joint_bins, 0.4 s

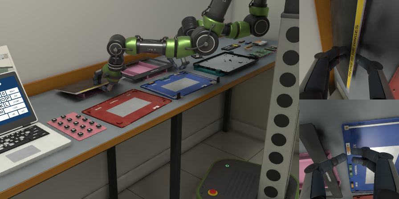R joints -42 -4 102 -36 -79 -118, 416 -4 34, 1 -1 -100, -94 33 -1, 8, tips 0 -13 130, 12 12 130, -12 12 130. L joints 24 13 80 7 -85 -41, 627 379 44, 74 -21 -64, -62 18 -77, 3, tips 0 8 142, 12 -12 146, -12 -12 146. Torso joints 678. Base. Camera -241 1607 605, 42 -82 -39, -89 -45 -1

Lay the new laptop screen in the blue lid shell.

128 128 128 128 128 128 17 128 128 128 128 128 128 128 128 128 130 126 151 139 121 127 0 128 129 129 128 129 128 128 129 128 128 128 128 128
